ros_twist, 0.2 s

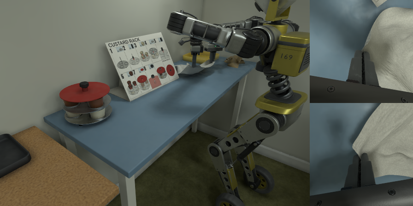R 429 -125 64, 0 1 -100, 43 90 1, 2. L 394 115 96, 0 0 -100, 66 -75 0, 2. Base. Camera -344 1077 463, 66 -59 -46, -66 -75 0

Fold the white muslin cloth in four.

right_twist: {linear: {x: 0.011, y: -0.007, z: 0.123}, angular: {x: -0.01, y: 0.01, z: 0.00}}
right_gripper: {position: 0.000}
left_twist: {linear: {x: 0.003, y: -0.005, z: 0.113}, angular: {x: -0.01, y: 0.00, z: 0.04}}
left_gripper: {position: 0.000}
cmd_vel: {linear: {x: 0.000, y: 0.000}, angular: {z: 0.00}}
